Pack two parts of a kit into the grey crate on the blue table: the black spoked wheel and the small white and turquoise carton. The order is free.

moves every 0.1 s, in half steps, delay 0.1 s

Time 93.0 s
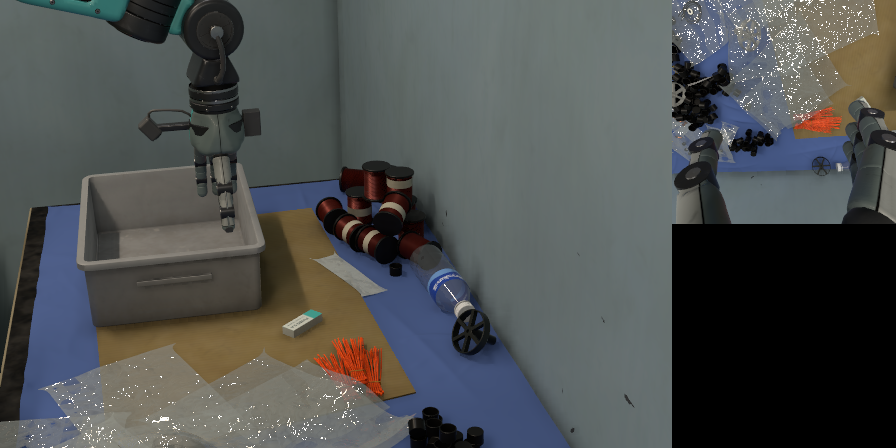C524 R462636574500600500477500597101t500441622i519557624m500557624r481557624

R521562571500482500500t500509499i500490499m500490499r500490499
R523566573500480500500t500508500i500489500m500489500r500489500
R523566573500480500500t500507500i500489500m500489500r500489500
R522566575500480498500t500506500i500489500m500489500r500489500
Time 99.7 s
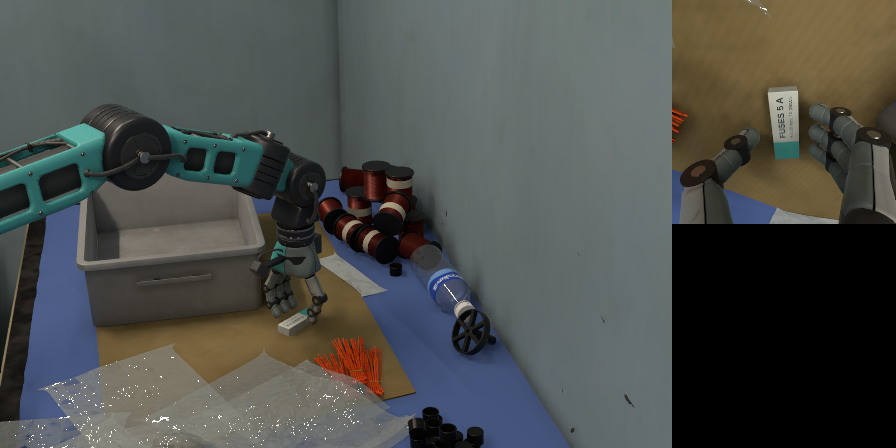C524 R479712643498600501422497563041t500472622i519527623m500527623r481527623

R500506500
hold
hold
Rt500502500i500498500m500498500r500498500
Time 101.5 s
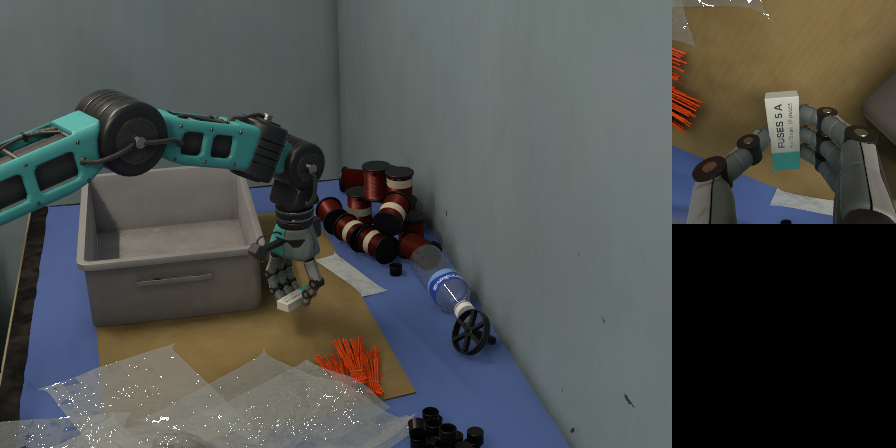C524 R479702643498600501422498563019t500483621i519517623m500517623r481517623

R500456500
hold
hold
R500500500
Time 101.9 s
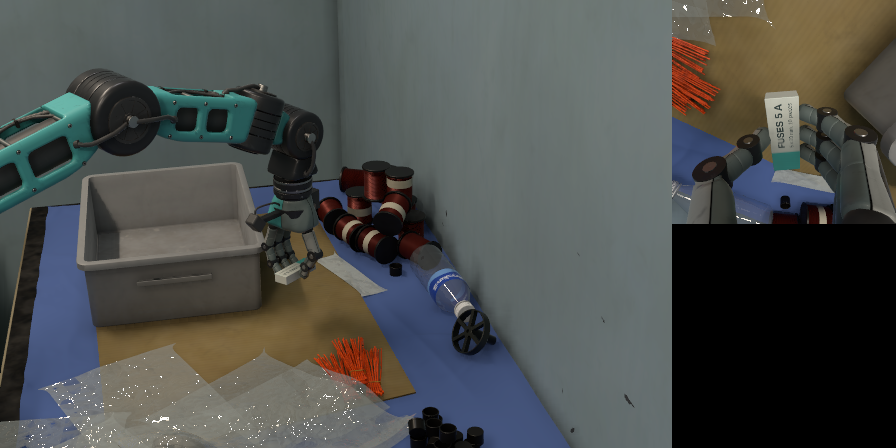C524 R479692643498600501422498563019t500483621i519517623m500517623r481517623

R500498500500502500500
R496482504500516500500
R489462509500530500500
R478448516500544500500
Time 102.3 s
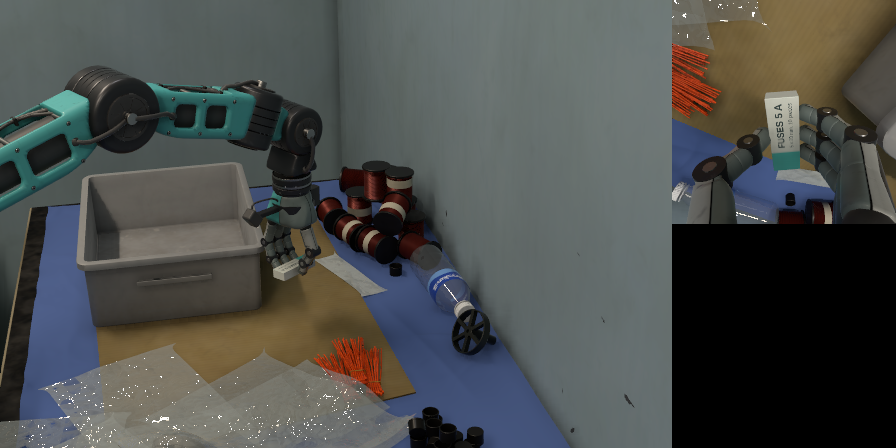C524 R478689643498600501428498569019t500483621i519517623m500517623r481517623

R472446521500556500500
R465448527500560500500
R456454532500562500500
R450462537500562500500
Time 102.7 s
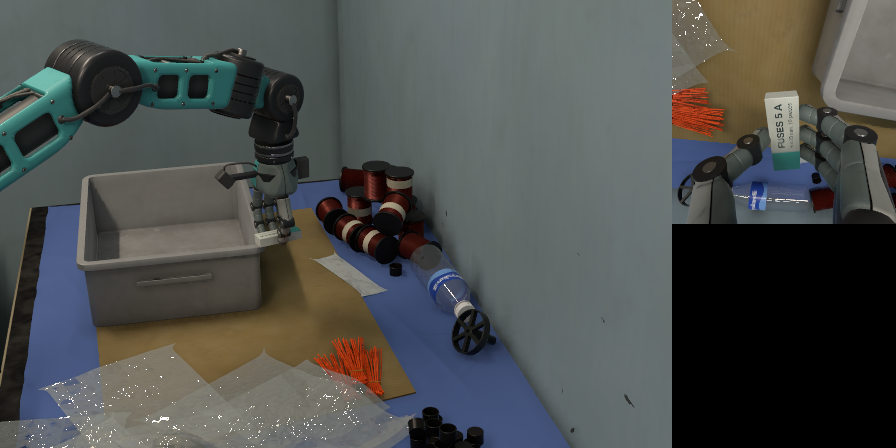C524 R471678648499600502463498593019t500483621i519517623m500517623r481517623

R445470541500562500500
R441480544500564500500
R435490547500564500500
R430510551500562500500
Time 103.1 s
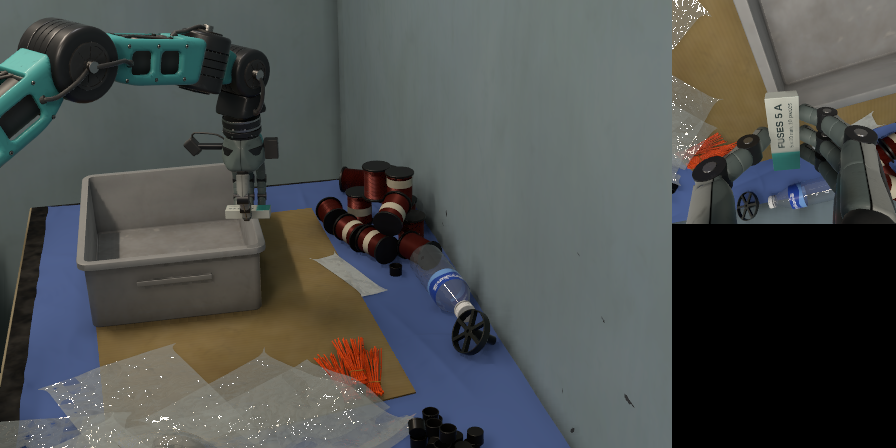C524 R459672658500600502511498599019t500483621i519517623m500517623r481517623

R430530551502558500500
R437552548502550500500
R445570541500540500500
R456584534500528500500
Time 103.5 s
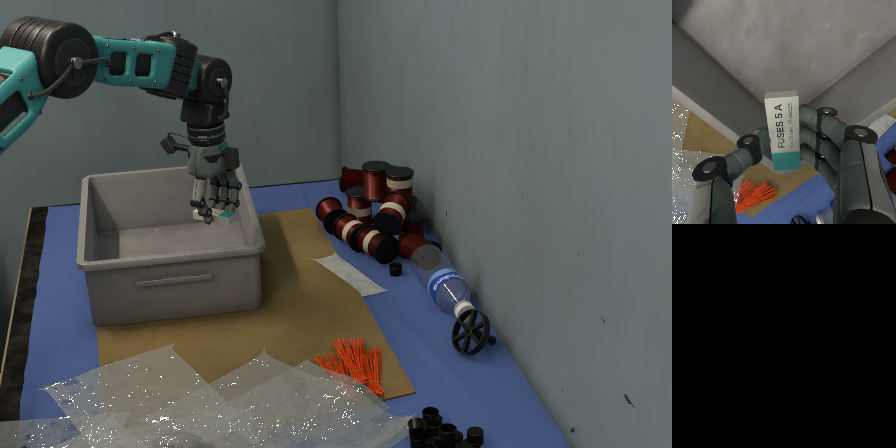C524 R444681669501600502550498587019t500483621i519517623m500517623r481517623

R465590529500518500500
R472588521500512500500
R476582518502508500500
R482572514
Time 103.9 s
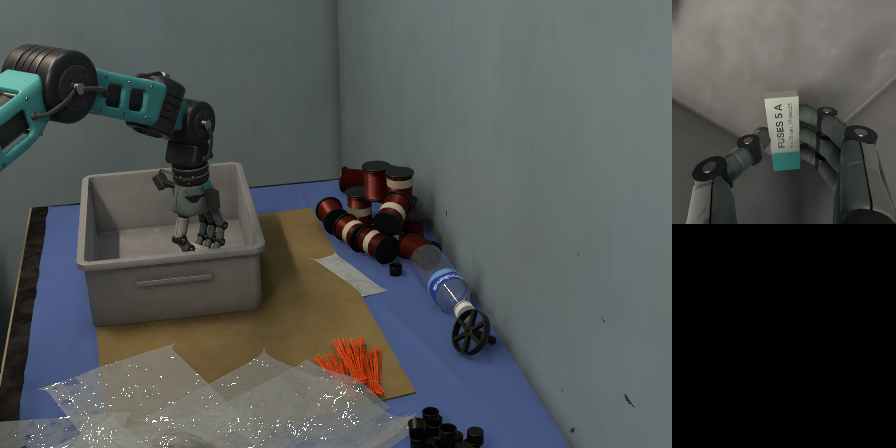C524 R436700674501600502561498579019t500483621i519517623m500517623r481517623

R485560510500502500500
R489546509500502498500
R491534505500502498500
R496520504500502500500
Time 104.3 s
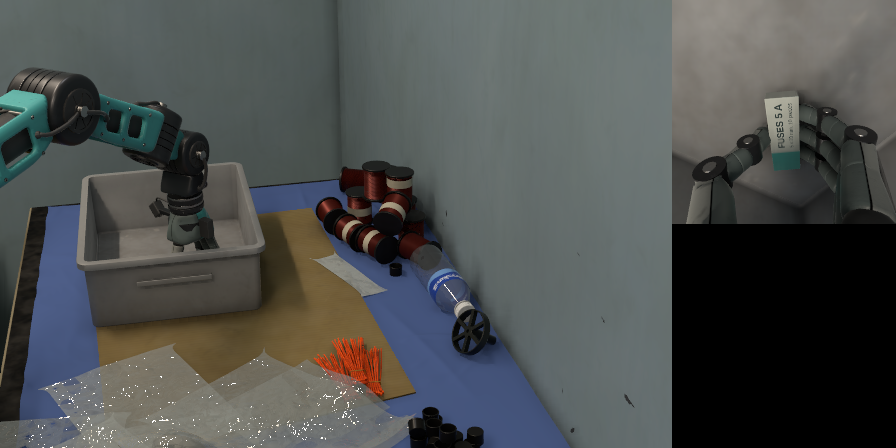C524 R433712677502600502563497578019t500483621i519517623m500517623r481517623

hold
hold
hold
Rt500509497i500494498m500494498r500494498
Rt500503499i500498499m500498499r500498499
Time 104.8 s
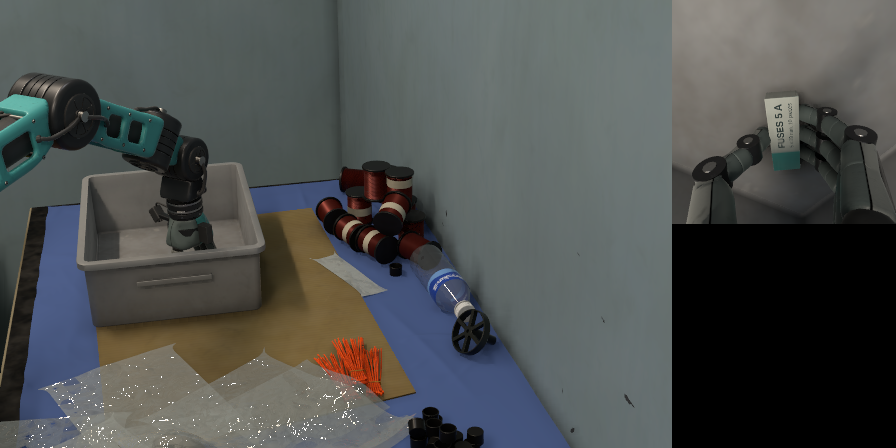C524 R433714677502600502563498577019t500483621i519517623m500517623r481517623

Rt500499500i500501500m500501500r500501500
hold
Ri500501500m500501500r500501500
Rt500499500i500501500m500501500r500501500
Rt500498500i500503500m500503500r500503500
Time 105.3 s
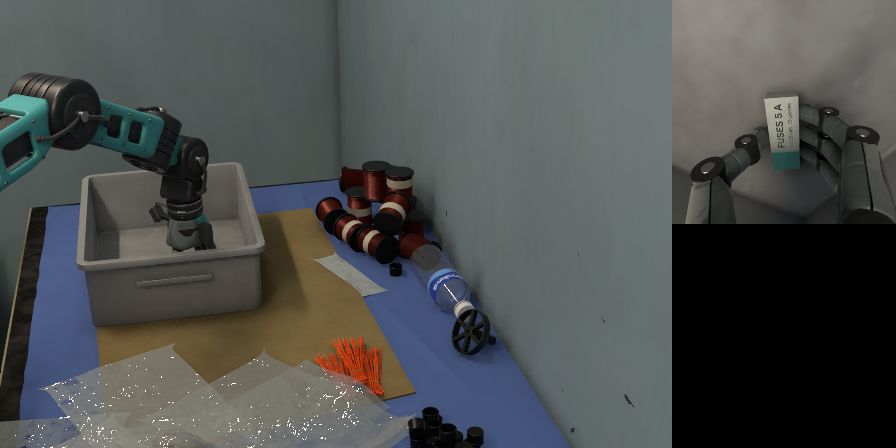C524 R433714677502600502563498577023t500481621i519519623m500519623r481519623

Rt500493500i500506500m500506500r500506500
Rt500493500
hold
Ri500502500m500502500
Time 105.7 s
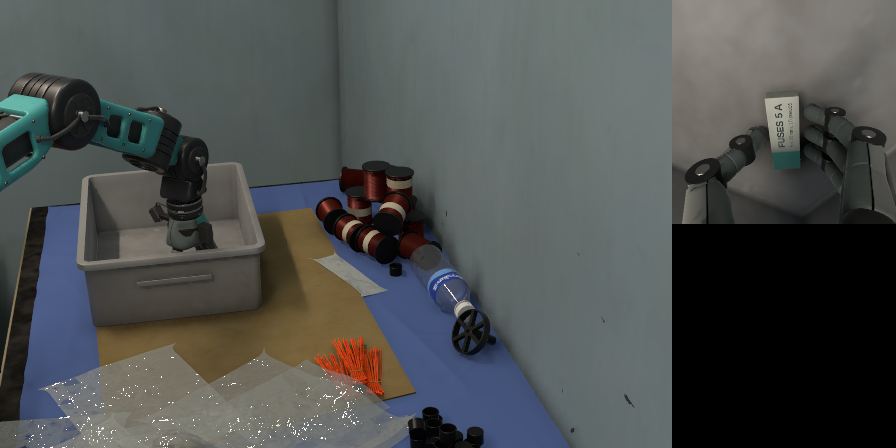C524 R433714677502600502563498577033t500476621i519524623m500524623r481524623

Rr500501500
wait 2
R500472500502504500500t500497500i500503500m500503500r500503500
R500442498506510499500t500493500i500507500m500507500r500507500
R502420498508514499500t500490500i500510500m500510500r500510500
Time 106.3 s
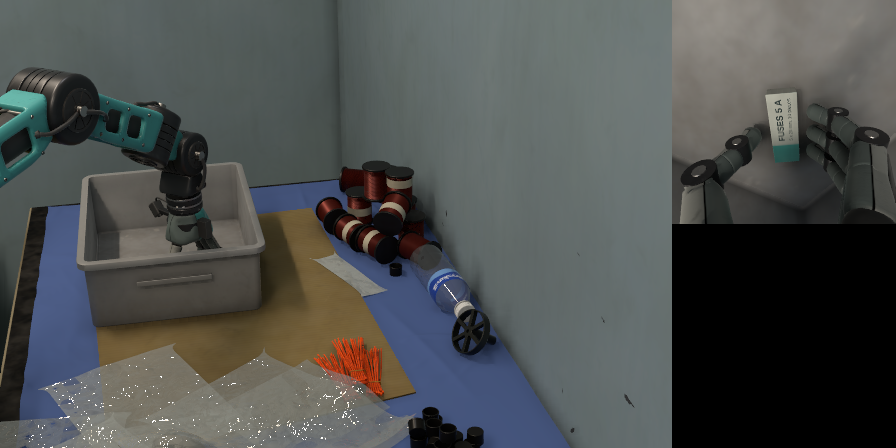C524 R433709677502600503565496576039t500473621i519526623m500526623r481526623

R502408496508516499500t500488500i500511500m500511500r500511500
R511400491512520499500t500488500i500512500m500512500r500512500
R522400484514526499500t500487500i500512500m500512500r500512500
R537408474518532498500t500487500i500512500m500512500r500512500
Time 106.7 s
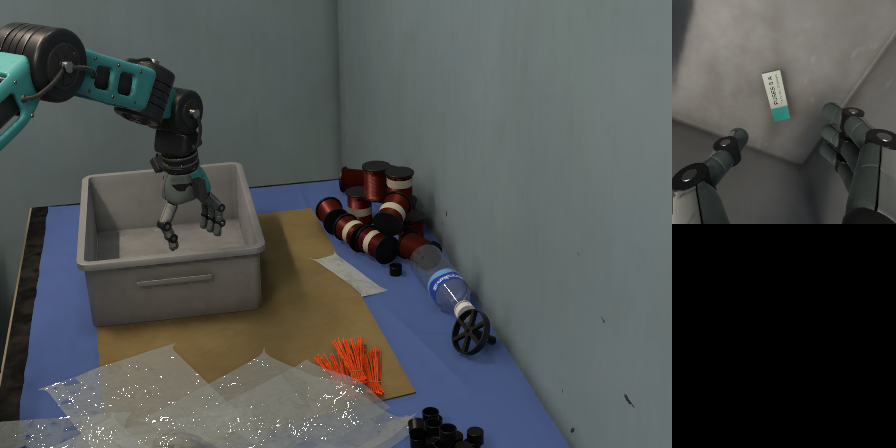C524 R435689676504599511575490565064t500460622i519539623m500539623r481539623

R552422465522538498500t500489500i500510500m500510500r500510500
R567442455524542499500
R580464448524544497500
R584484444524544497500
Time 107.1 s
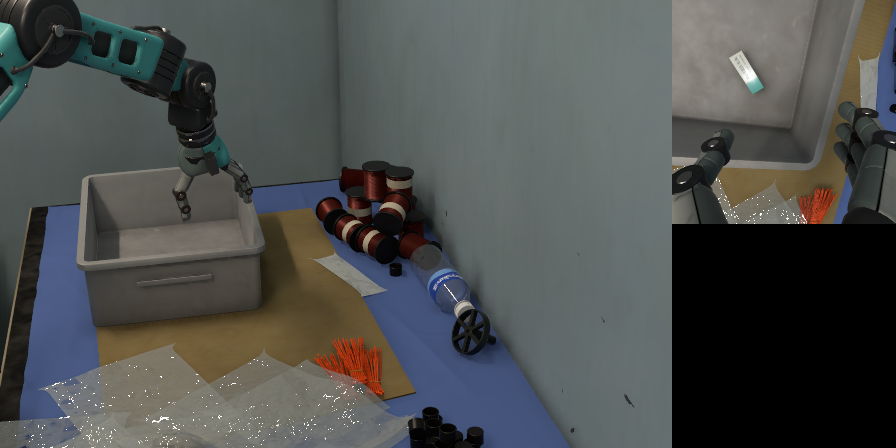C524 R448673667511596526591479537086t500449622i519550623m500550623r481550623

R586498443522542498500
R589504441522540498500
R588510443523540496500
R586514443523540496500
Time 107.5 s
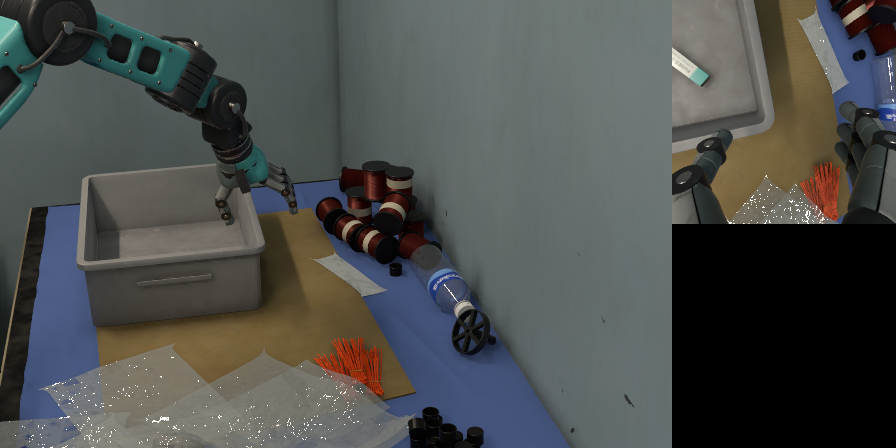C524 R467673655523590537597474502088t500448622i519551623m500551623r481551623

R584518442523540496500
R586518445524540497500
R586520445524540497500
R584524444523542496500
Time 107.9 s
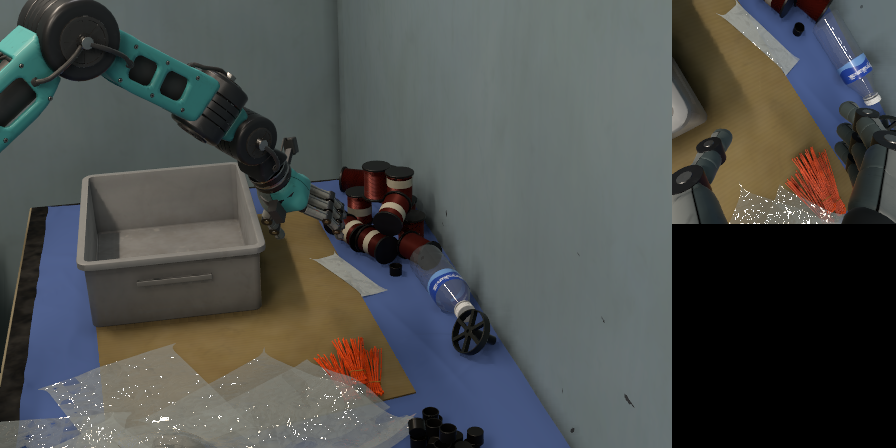C524 R487676642538582543591475468088t500448622i519551623m500551623r481551623

R584526446523540496500
R584530446523540496500
R584530444523542496500
R582534446523540496500
